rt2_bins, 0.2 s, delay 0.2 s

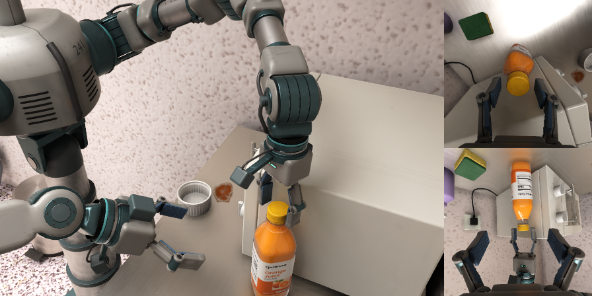R 480 -72 239, 51 68 -53, -80 61 1, 96. L 564 65 238, 0 -1 -100, -95 32 0, 58. Camera 757 -387 728, -46 66 -60, 82 57 0

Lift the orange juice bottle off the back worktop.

0 128 128 128 128 128 128 0 128 128 128 128 128 128 207
